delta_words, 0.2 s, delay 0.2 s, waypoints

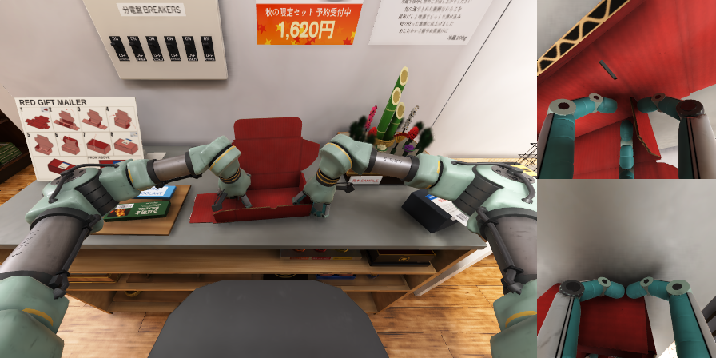R 132 491 393, -16 98 9, -43 1 -90, 10, tips 0 -12 130, 9 4 129, -15 9 132. L -92 478 438, 8 94 33, -99 10 -4, 30, tips 0 25 134, 21 -11 133, -18 -10 133. Base. Head 0 42. Camera 498, 0 67 74, 100 0 0

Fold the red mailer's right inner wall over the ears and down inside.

R near 1 tipaway 0 close 10t500501500i499501500m505497496 L up 65 tipaway 0 close 15t500493496i494502496m507504496 B500500500
